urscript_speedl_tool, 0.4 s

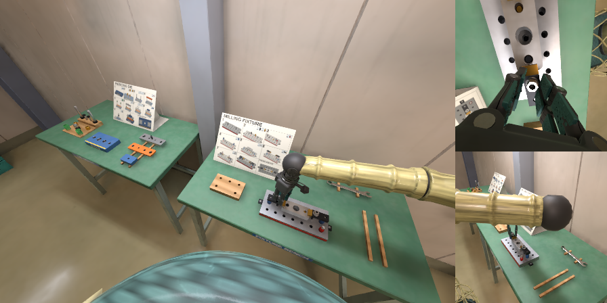R 244 694 405, 0 100 0, -77 0 -64, 28. Base. Camera 1644, 0 70 71, 100 0 0

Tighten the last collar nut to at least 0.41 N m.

speedl(in_tool([0.000, 0.000, 0.001, 0.00, 0.00, -1.96]), a=5)
rq_move(192)
set_base([0.000, 0.000, 0.000])
